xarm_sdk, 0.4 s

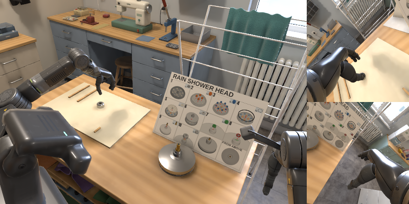R 557 -275 254, 0 0 -100, 97 24 0, 96, tips 15 -12 123, 21 106 124, 4 106 125, -13 107 122, -28 104 102. L 542 504 145, 0 -1 -100, -100 -4 0, 50, tips 15 -15 125, 24 -79 126, 6 -79 126, -10 -40 66, -22 -39 60. Base. Camera 61 -323 748, 57 58 -58, 73 -68 3
right.set_servo_cartesian([557.5, -275.4, 254.1, -179.9, 0.0, 103.6])
right.set_gripper_position(850)
right.move_thumb(14.9, -12.0, 123.1)
right.move_index(21.1, 105.6, 124.2)
right.move_middle(4.0, 106.3, 125.3)
right.move_ring(-12.5, 106.7, 121.6)
right.move_little(-28.1, 104.4, 102.2)
left.set_servo_cartesian([542.5, 504.4, 144.5, -179.8, -0.3, -87.4])
left.set_gripper_position(440)
left.move_thumb(15.2, -14.6, 124.7)
left.move_index(23.5, -79.2, 125.5)
left.move_middle(5.8, -79.2, 125.6)
left.move_ring(-10.0, -40.1, 66.0)
left.move_little(-21.7, -38.7, 59.6)
base.move(0.0, 0.0, 0.0)

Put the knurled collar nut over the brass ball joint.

right.set_servo_cartesian([557.2, -275.0, 254.5, -179.9, 0.0, 103.6])
left.set_servo_cartesian([538.7, 566.0, 77.7, -180.1, 0.1, -81.7])
left.set_gripper_position(439)
left.move_thumb(15.3, -14.7, 124.7)
left.move_index(23.5, -79.3, 125.5)
left.move_middle(5.7, -79.3, 125.6)
left.move_ring(-10.0, -40.0, 65.9)
left.move_little(-21.5, -38.7, 59.8)
base.move(-0.1, -0.1, 0.0)
